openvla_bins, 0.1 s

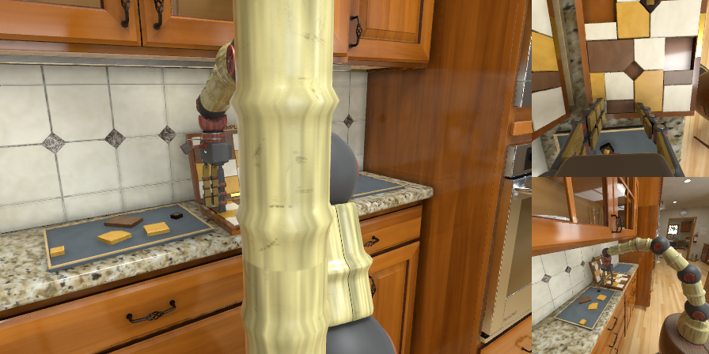R -142 73 1015, 1 97 24, 52 20 -83, 61. Base. Camera 351, -2 -97 -23

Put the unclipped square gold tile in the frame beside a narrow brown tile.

127 126 127 128 128 128 118 128 128 128
